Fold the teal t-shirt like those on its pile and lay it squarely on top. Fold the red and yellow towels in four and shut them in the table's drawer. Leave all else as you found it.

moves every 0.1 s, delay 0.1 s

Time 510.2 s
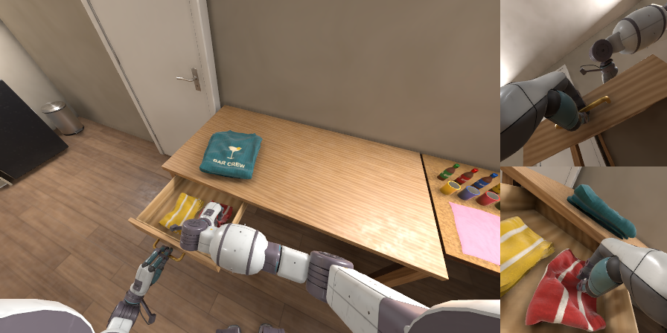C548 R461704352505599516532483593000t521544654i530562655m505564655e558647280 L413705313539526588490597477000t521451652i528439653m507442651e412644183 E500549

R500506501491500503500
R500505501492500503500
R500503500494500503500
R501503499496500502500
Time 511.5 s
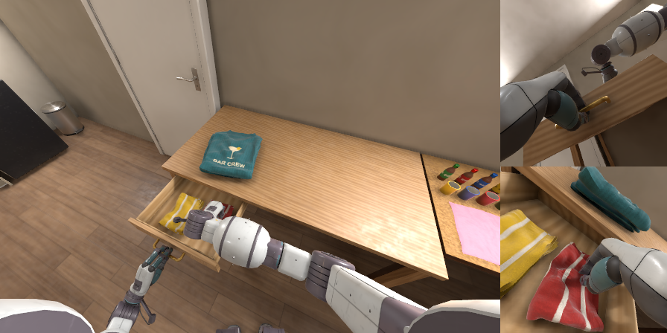C548 R461707352500600502532498595000t521562649i529579659m506580656e558647280 L413705313539526588490597476000t521451652i528439653m507442651e412644183 E500549

Ri500507500m500509499
Ri500507500m500510500
Ri500507500m500511500
Ri500507500m500511500
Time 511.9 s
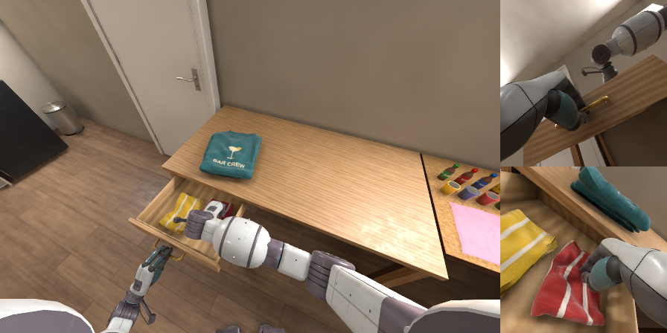C548 R461707352500600502532498595001t522569646i529589659m506592655e558647280 L413705313539526588490597477000t521451652i528439653m507442651e412644183 E500549

Ri500508500m500511500
Ri500507500m500511499
Ri500507500
Ri500507500m500504500
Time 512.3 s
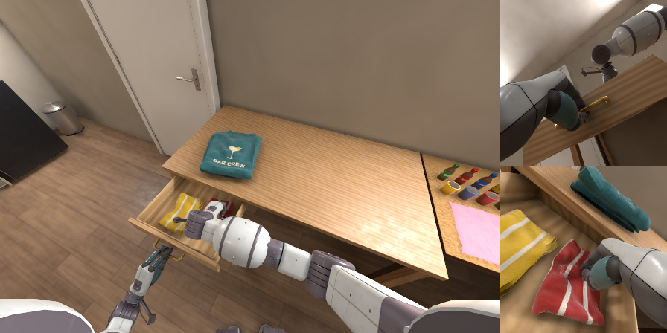C548 R461707352500600502532498595004t524576642i529596660m506606654e558647280 L413705313539526588490597477000t521451652i528439653m507442651e412644183 E500549

Ri500507499
Ri500507499
Ri500507499
hold
hold
Ri500507499
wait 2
Rt499492504i500507500
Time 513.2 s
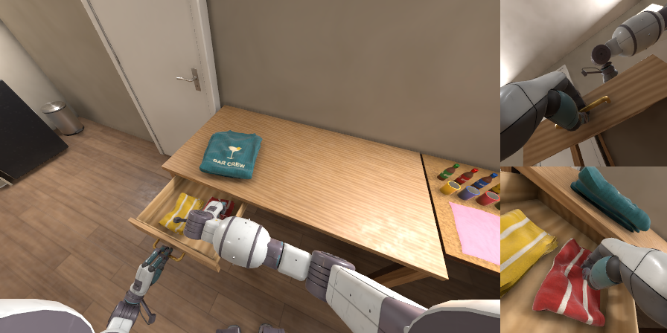C548 R461707352500600502532498595006t525578641i529600659m506609655e558647280 L413705313539526588490597477000t521451652i528439653m507442651e412644183 E500549

Rt498480509
Ri500507499
Rt498482506i501507499
Rt497483504i501507499
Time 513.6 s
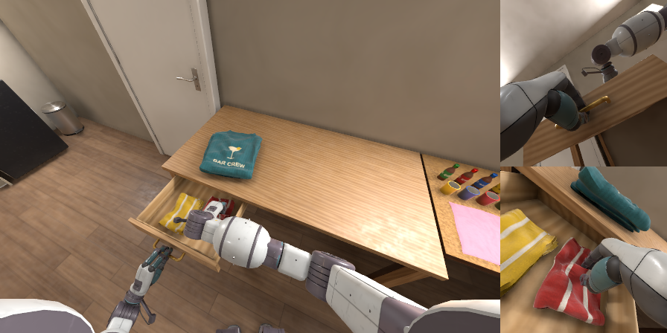C548 R461707352500600502532498595024t523563648i529606659m506609655e558647280 L413705313539526588490597477000t521451652i528439653m507442651e412644183 E500549

Rt497484503i501507498
Rt497483502i500507498
Rt498487502i500507498
Ri500504499
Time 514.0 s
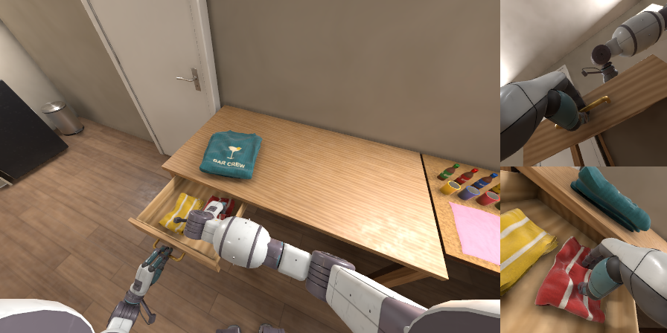C548 R461707352500600502532498595050t519541652i530615657m506609655e558647280 L413705313539526588490597477000t521451652i528439653m507442651e412644183 E500549

Ri500501499
Ri500499499
Ri500498500
Ri500496500
Ri500495500
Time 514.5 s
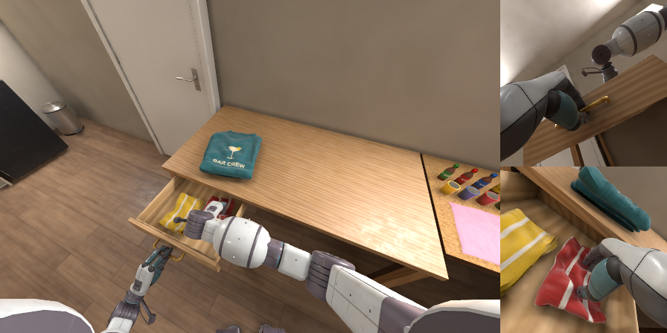C548 R461707352500600502532498595056t518536653i530616655m506609655e558647280 L413705313539526588490597477000t521451652i528439653m507442651e412644183 E500549

hold
R500501499501500499500i500497500
Ri500497500
R500502499
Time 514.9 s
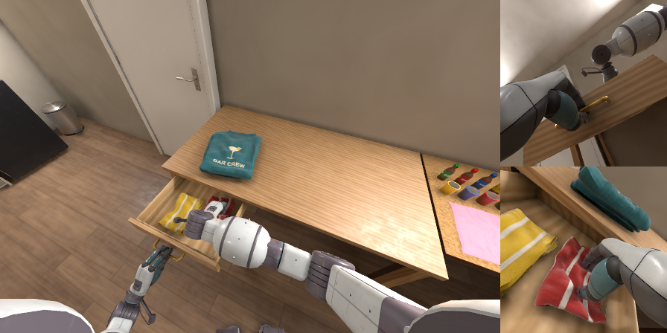C548 R461707352500600502532498595054t518536653i530611655m506609655e558647280 L413705313539526588490597477000t521451652i528439653m507442651e412644183 E500549

R500502500501500500500i500498499
Re501499502
hold
hold
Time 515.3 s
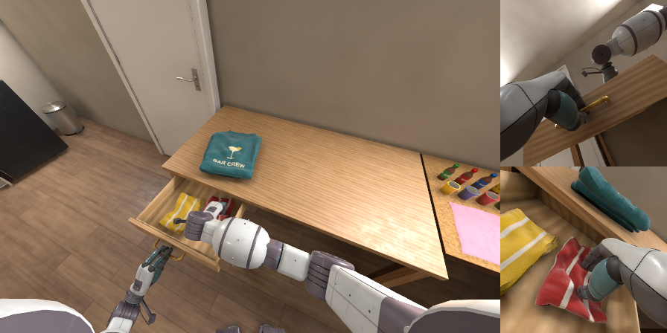C548 R461707352501600503532497595052t518536653i530608655m506609655e558647281 L413705313539526588490597477000t521451652i528439653m507442651e412644183 E500549

hold
Ri499500501m500516500
Ri500504501
Ri500505500m500516499
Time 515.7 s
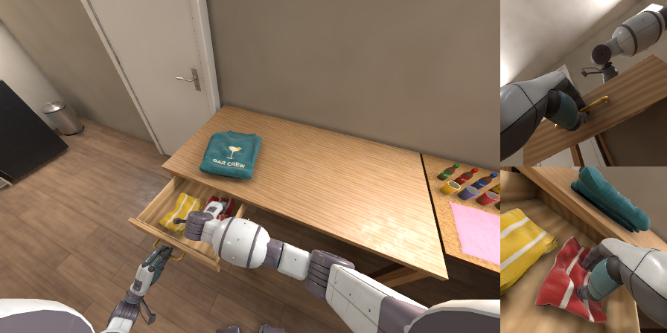C548 R461707352501600503532497595056t518536653i530609655m506616655e558647281 L413705313539526588490597477000t521451652i528439653m507442651e412644183 E500549

Ri500506500m500513499
Ri500505500m500510499
Rm500507500
Ri500504500
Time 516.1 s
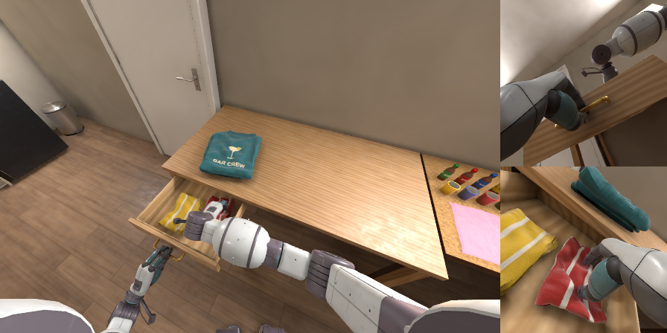C548 R461707352501600503532497595068t518536653i530616655m506633654e558647281 L413705313539526588490597477000t521451652i528439653m507442651e412644183 E500549

Ri500504500
Ri500504500
Ri500504500
Ri500505499
Ri500506499
Ri500506499
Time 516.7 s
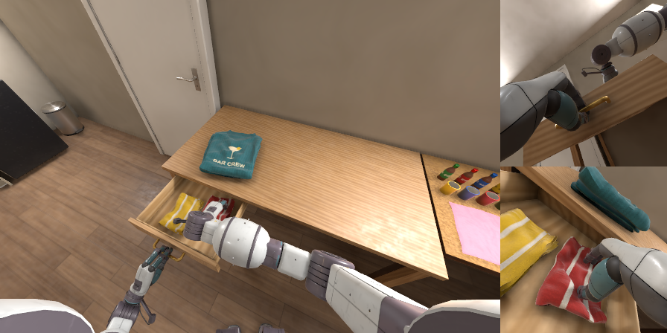C548 R461707352501600503532497595073t518536653i530624655m506635654e558647281 L413705313539526588490597477000t521451652i528439653m507442651e412644183 E500549

R501501500499500500500i500505499
R501501500498500501500i500505498
R501500500497500501500
R500500500497500501500
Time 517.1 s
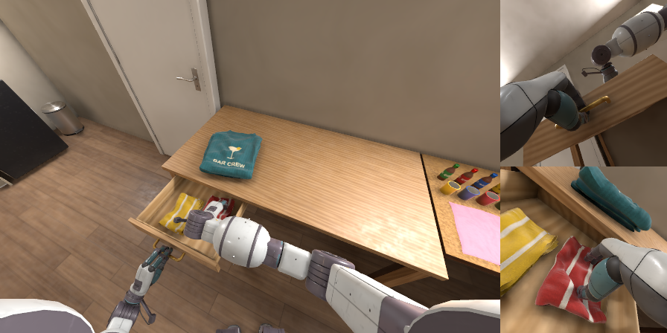C548 R461707352500600501532498595076t518536653i530630653m506635654e558647281 L413705313539526588490597477000t521451652i528439653m507442651e412644183 E500549

hold
R500500500
hold
hold
Rt494470501
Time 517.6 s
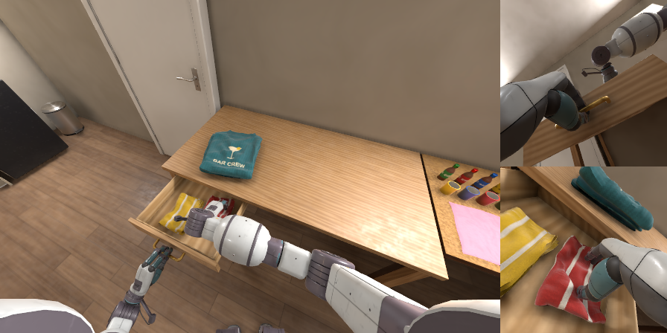C548 R461707352500600499533501595078t518536653i530633652m506635654e558647281 L413705313539526588490597477000t521451652i528439653m507442651e412644183 E500549

Rt493468501
Rt493468499
Rt495472496
Rt497474495
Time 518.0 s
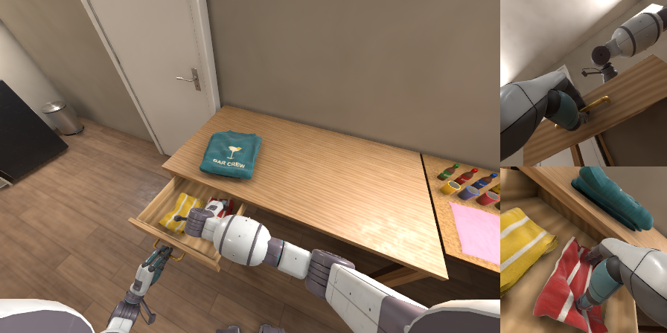C548 R461707352500600499532501595105t511507655i530633652m506631655e558647281 L413705313539526588490597477000t521451652i528439653m507442651e412644183 E500549

Rt498478495
Rt498480494
hold
hold
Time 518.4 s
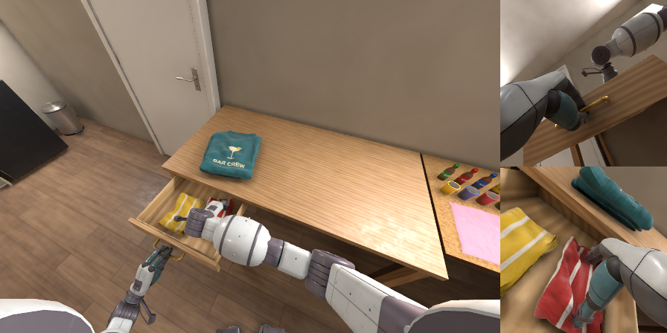C548 R461707352500600499532501595119t508485650i530633652m506633655e558647281 L413705313539526588490597477000t521451652i528439653m507442651e412644183 E500549

hold
hold
hold
hold
hold
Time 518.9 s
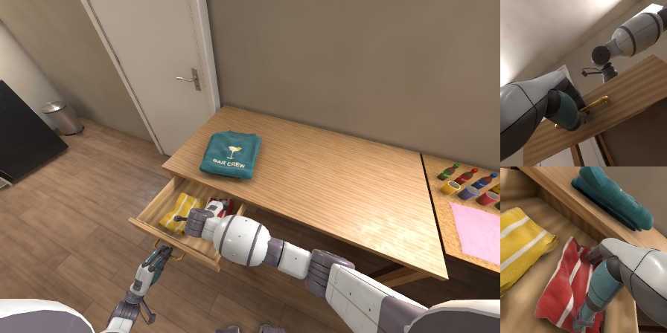C548 R461707352500600499533501595119t508481648i530633652m506634654e558647281 L413705313539526588490597477000t521451652i528439653m507442651e412644183 E500549

R500494500
R500487500500500500500
R500481500501500500500
R501480499e504497505
R502477497501499499500e505497506
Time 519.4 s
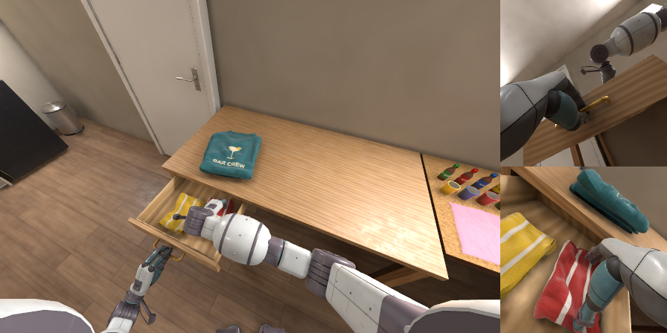C548 R461704352500600499533501595119t508481648i530633652m506634654e559646281 L413705313539526588490597477000t521451652i528439653m507442651e412644183 E500549

R503476495500498499500t500501501e507497505
R504476492500498500500e508499502
R506476490500498500500t501500500e510499501
R507478487500498500500t500499500e510499500
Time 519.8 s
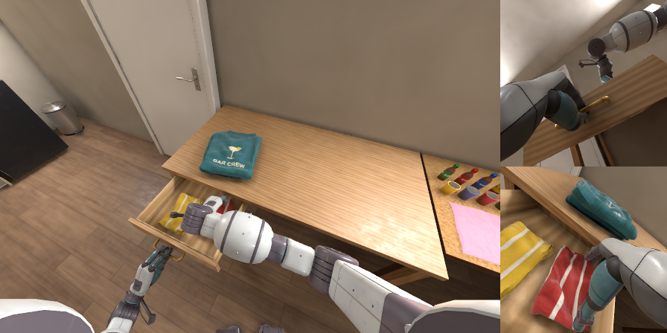C548 R462694351500600500531500595119t508481648i530633652m506635654e561645283 L413705313539526588490597477000t521451652i528439653m507442651e412644183 E500549

R507480487500498500500
R507484488
R505488489499499500500
R503493493
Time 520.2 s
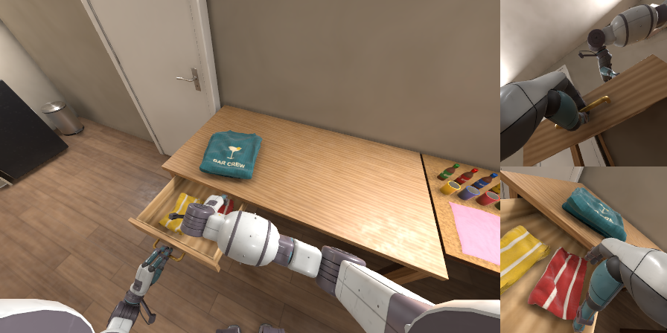C548 R465685345500600501528499596119t508480648i530633652m506635654e566645283 L413705313539526588490597477000t521451652i528439653m507442651e412644183 E500549

hold
hold
hold
R510497495500498500500t513514505i500489502m500492500
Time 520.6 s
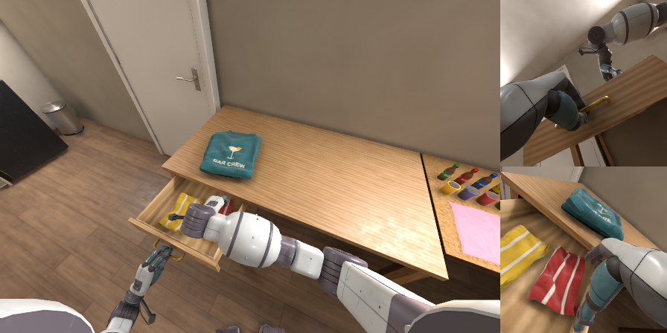C548 R465683344500600500528500596119t508480648i530633652m506635654e567645282 L413705313539526588490597477000t521451652i528439653m507442651e412644183 E500549

R520495490500496500500t513516505i500487502m500489500
R531494485500495500500t511514504i500489502m500487500e537497494
R535493483500494500500t504507502m500499500e543495493
R539491482500493500500t501514502i500491502m500498501e548493490
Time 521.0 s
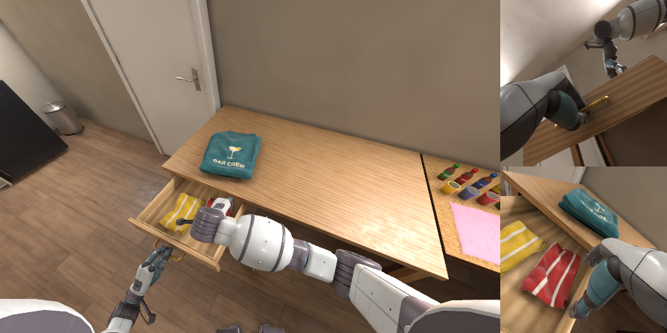C548 R474681339500600500522500597105t521496653i530620654m506622654e575645281 L413705313539526588490597477000t521451652i528439653m507442651e412644183 E500549

R541491481500493500500t500502500i500498500m500497500e549491488
R541491480500493500500e549489487
R538493481499493500500t500494499m500496500e545488487
R532493484499495500500m500498500e538488489
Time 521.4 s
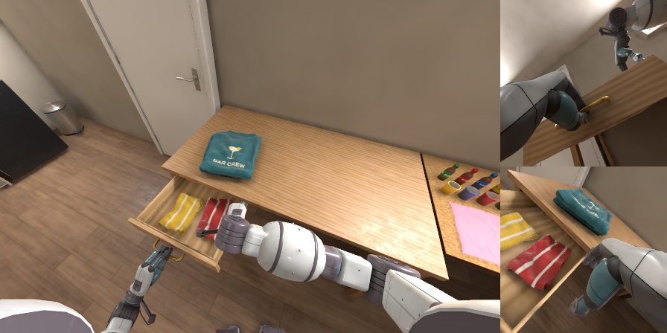C548 R488678332500600501513499599098t521501654i530617655m506620655e595641276 L413705313539526588490597477000t521451652i528439653m507442651e412644183 E500549

R525494488499496500500
R515497493
R506499497500499499500
hold
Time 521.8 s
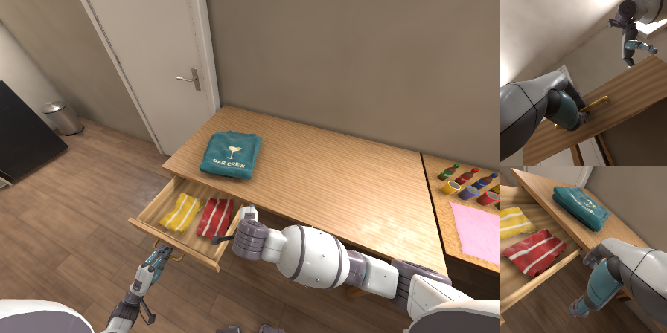C548 R499675327500600500507500600100t521498653i530618655m506618655e608637272 L413705313539526588490597477000t521451652i528439653m507442651e412644183 E500549

hold
L501498503
R500500500 L503498507
L505498511
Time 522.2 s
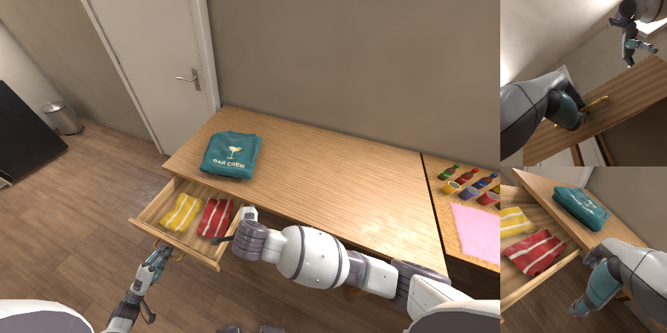C548 R499675327500600500507500600100t521498653i530618655m506618655e608637272 L413705314539526588490597477000t520451652i528439653m507442651e412644183 E500549

L506499513
L509499518
L510499521
L511499523
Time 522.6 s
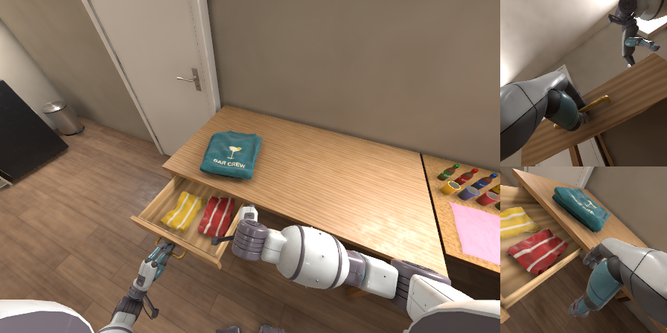C548 R499675327500600501507499600100t521498653i530618655m506618655e608637273 L415705318540525588490597477000t520451652i528439652m507442651e413646186 E500549

L511499524
L512499524
L512498524
L513498526
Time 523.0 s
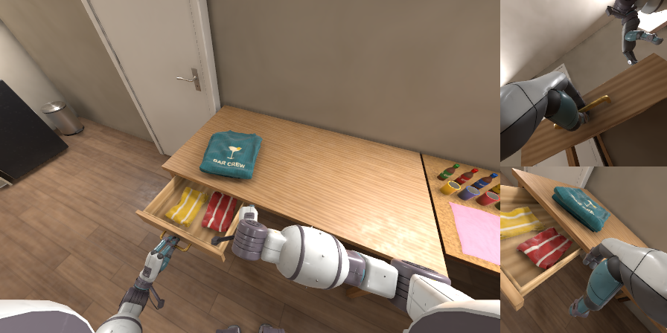C548 R499675327500600501507499600100t521498653i530618655m506618655e608637273 L418705325540525588490597477000t520451652i528439652m507442651e413648190 E500549

L513498527e508507516
L514498528
L514498528
L514498528
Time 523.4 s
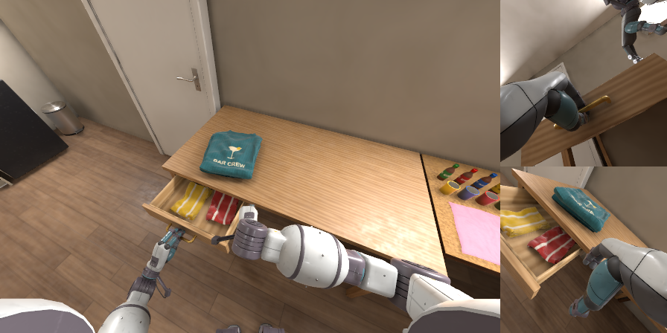C548 R499675328500600501507499600100t521498653i530618655m506618655e608637273 L422705335540525588490597477000t520451652i528440652m507442651e416650197 E500549

L514498529
L515498530
L515498530
L515498530
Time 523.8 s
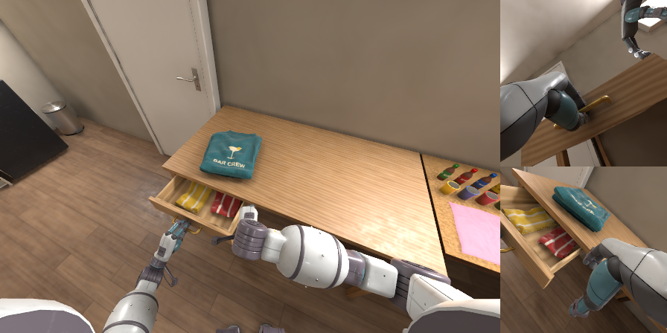C548 R499675328500600501507499600100t521498653i530618655m506618655e608637273 L427705344540525588490597477000t520451652i528440652m507442651e418653204 E500549

L515498529
L515497530
L515497529
L515497529
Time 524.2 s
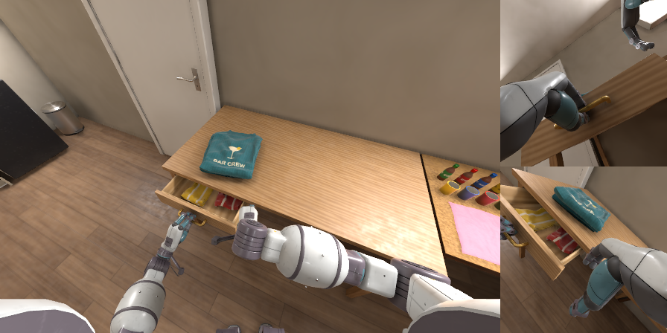C548 R499675328500600501507499600100t521498653i530618655m506618655e608637273 L430705353540525588490597477000t520451652i528440652m507442651e419654212 E500549

L514497529
L514497528
L514497527
L514497526
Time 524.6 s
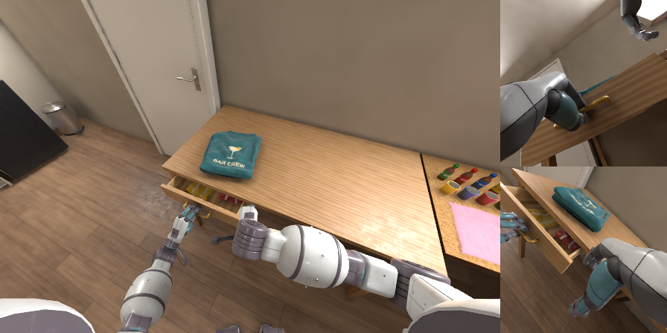C548 R499675328500600501507499600100t521498653i530618655m506618655e608637273 L435705363539525588490597477000t520452652i528440652m507442651e421656220 E500549

L513497526
L513497525
L513497524
L512497523
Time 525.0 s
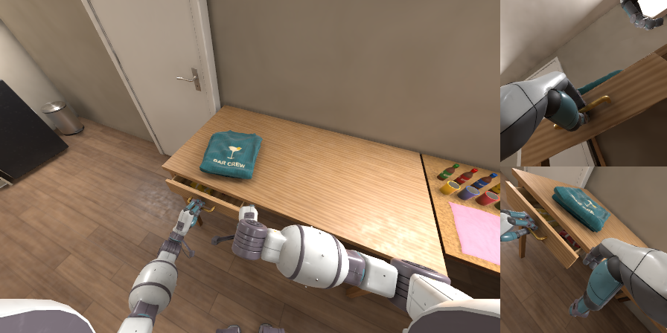C548 R499675328500600501507499600100t521498653i530618655m506618655e608637273 L439705372540525588490597477000t520452652i528440652m507442651e423656227 E500549

L512496522
L511496521
L510496519
L510496518
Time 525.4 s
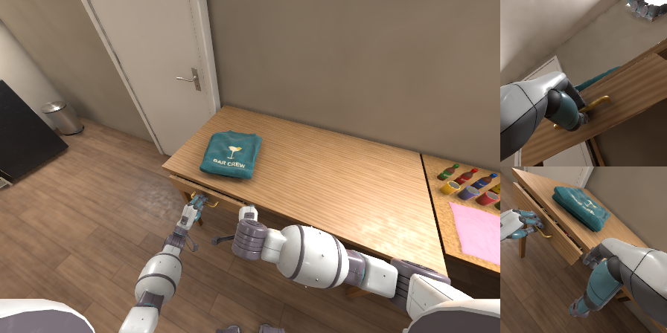C548 R499676327500600501507499600100t521498653i530618655m506618655e608637272 L442705378539525588490597477000t520452652i528440652m507442651e425657233 E500549

L509496516
L507496512
hold
hold
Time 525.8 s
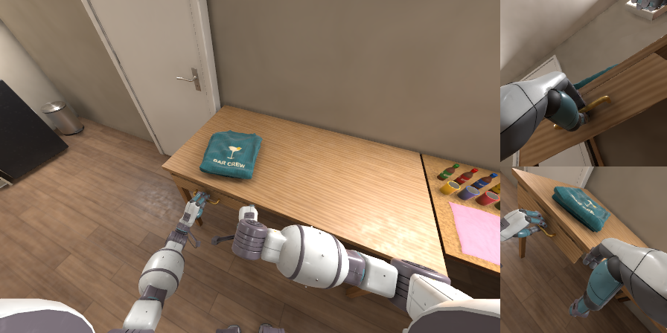C548 R499676327500600501507499600100t521498653i530618655m506618655e608637272 L443705381539526588490597477000t520452652i528440652m507442651e426656237 E500549

hold
L505496508
L506496510
L507496511
L507497511
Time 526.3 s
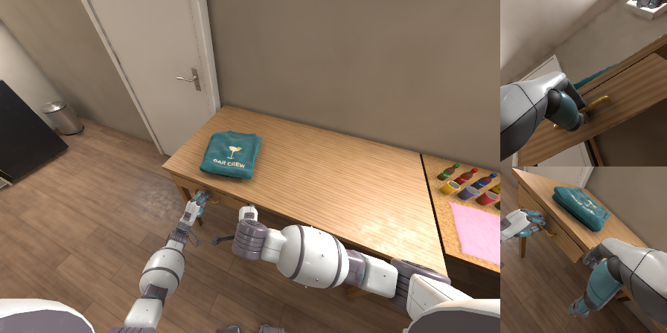C548 R499676327500600501507499600100t521498653i530618655m506618655e608637273 L444705382539526588490597477000t520452652i528440652m507442651e426656238 E500549

hold
hold
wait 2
L505496508
L506496510
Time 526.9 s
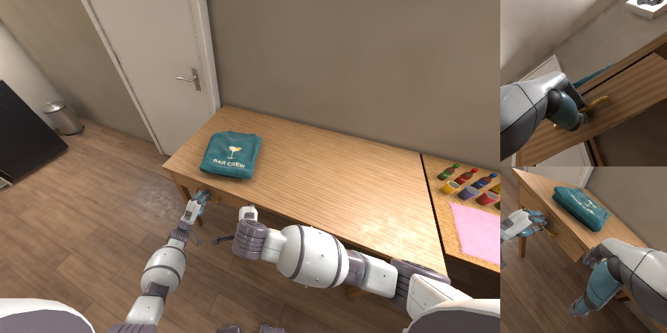C548 R499676327500600500507500600100t521498653i530618655m506618655e608637273 L444705384539526588490597477000t520452652i528440652m507442651e427656240 E500549

L506496510
hold
hold
hold
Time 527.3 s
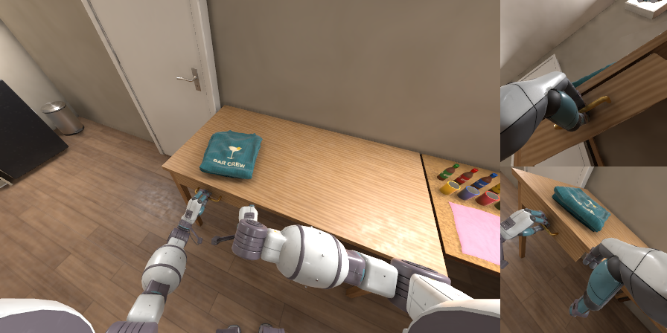C548 R499676327500600500507500600100t521498653i530618655m506618655e608637272 L445705385539526588490597477000t520452652i528440652m507442651e427656241 E500549

L506496508
L507496510
L506496510
hold
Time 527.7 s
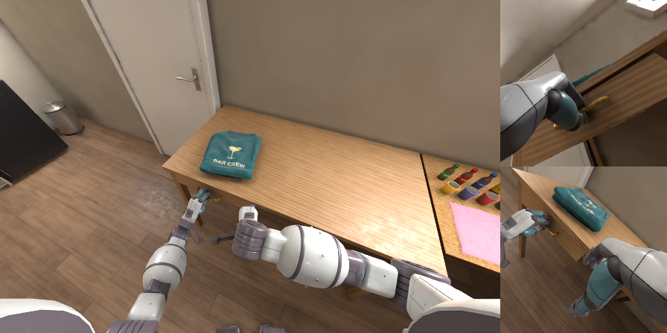C548 R499676327500600500507499600100t521498653i530618655m506618655e608637272 L445705386539526588490597477000t520452652i528440652m507442651e427656242 E500549

hold
L506497509
L507497512
hold
L507497512
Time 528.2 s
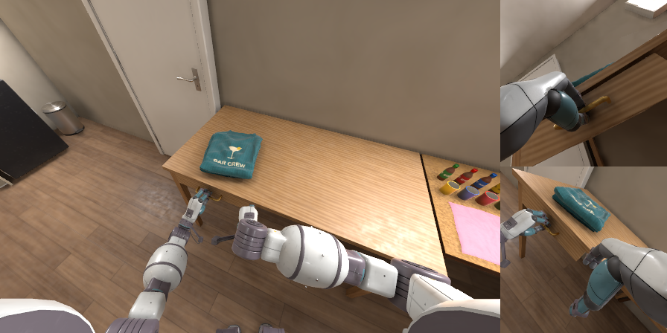C548 R499675328500600501507499600100t521498653i530618655m506618655e608637273 L445705387540525588490597477000t520452652i528441652m507442651e428656243 E500549

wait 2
L505497507t505475490i500509496m500499500
L503497502t503493497i501493501m499491501
L501497499t502514500i501472504m499475504e503502494
L500497497t502522501i501470503m499470505
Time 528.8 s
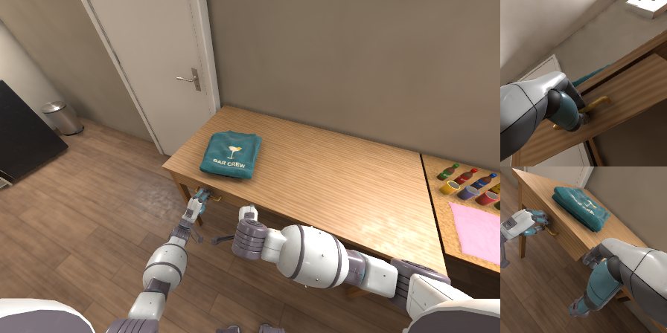C548 R499675328500600501507499600100t521498653i530618655m506618655e608637273 L445705386540525588490597477000t520452652i528441652m507441651e427656242 E500549

L500499496t501523501i501470503m500477503
L501499499t500513500i501475501m500482501
Lt500504500i501482500m500486500
Lt500499500i501486501m500486501
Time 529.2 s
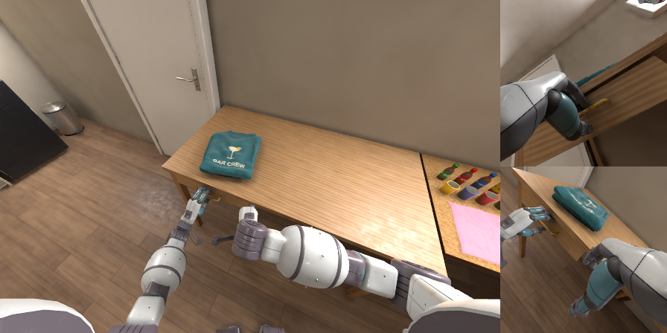C548 R499676327500600500507500600100t521498653i530618655m506618655e608637273 L444704385539526588490597476037t522474653i529415654m506417654e427657240 E500549

Lm500487501
Lm500487502
Li500492501
Li500494501m500487503
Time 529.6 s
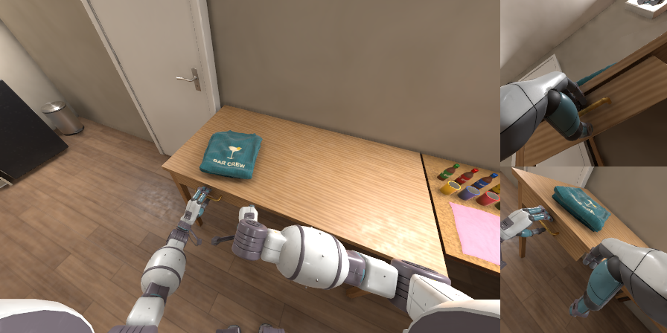C548 R499676327500600500507500600100t521498653i530618655m506618655e608637272 L444705384539526588490597476045t522475653i530406654m506412653e427657239 E500549

Li500496501
Li500497502m499486503
Li499498502
Li499498501m499486503
Li499498501
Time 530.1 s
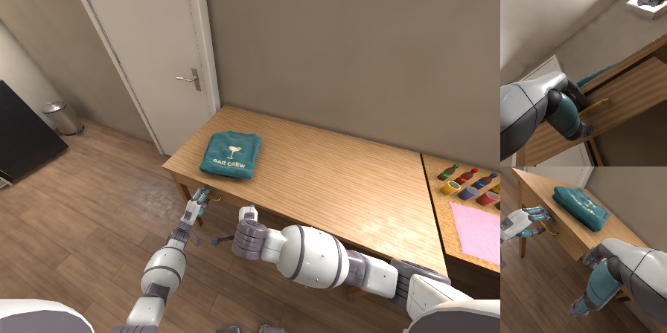C548 R499675327500600500507499600100t521498653i530618655m506618655e608637272 L444705383539525588490597477045t522474653i530407655m506411654e428657239 E500549

Li500498500
R501499500t500498500i500502500m500502500 L503498505t500502500i500497500m500484502
R501496499t500495500i500506500m500505500 L501498500t500506500i500493499m500479501
R502492497t500492500i500505501m500508500 L498498493t500509500i500488499m500474501
R503488495t500491499i500508499m500510500 L495498487t500511500i500489499m500471499
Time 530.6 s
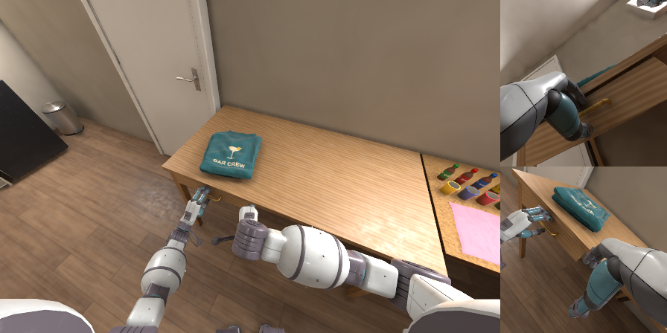C548 R499674327500600501507499600108t521494653i530622655m506622655e608637272 L444704383539525589491597477054t522478653i530402655m506404655e428657239 E500549

R503486493i500506499 L493500482i500496500m500477499
R503484493 L491500478
R503483493e502498504 L490502474i500502500m500504500
R503481492e502497505 L488500473m500515501
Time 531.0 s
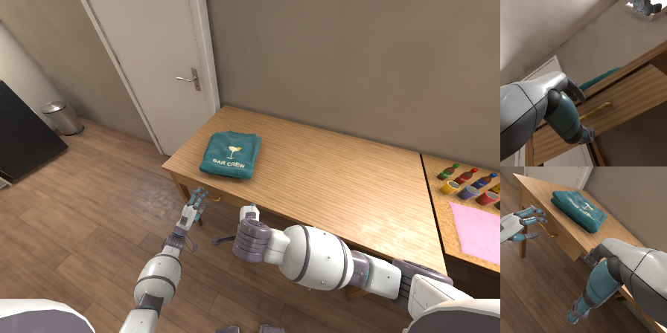C548 R500669324500600500507500600119t521487652i530629654m506630655e609637272 L440704375539526588489597476079t521487653i530396655m506379654e425657231 E500549

R503479492500500500500 L487499473m500516501
R503478492 L487498472m500510500
R504479492 L488497472
R503479492 L488495473m500502500
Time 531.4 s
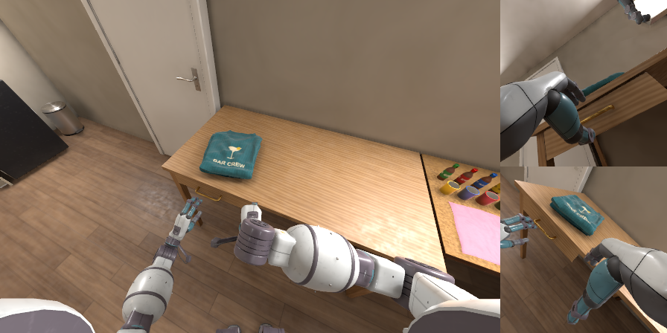C548 R502661321500600500507500600119t521487652i530630654m506630655e610636273 L435704363539527588489596476071t521487653i530397654m506395655e422656220 E500549

R503479492 L487494473
R503480493e498498507 L487494474
R503481493 L488493476
R503482493 L490493478
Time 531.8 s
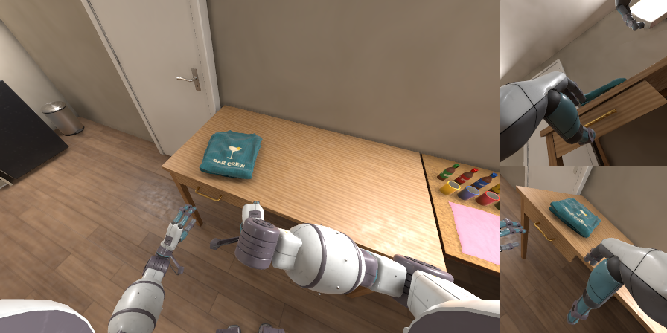C548 R503653317500600501507500600119t521487652i530630654m506630655e609636274 L430702352539527588489596476070t521487653i530397654m506397655e418654209 E500549

R503484494 L491494480
R502487495 L492494483
R502490496 L493495487
R500493497 L496496492
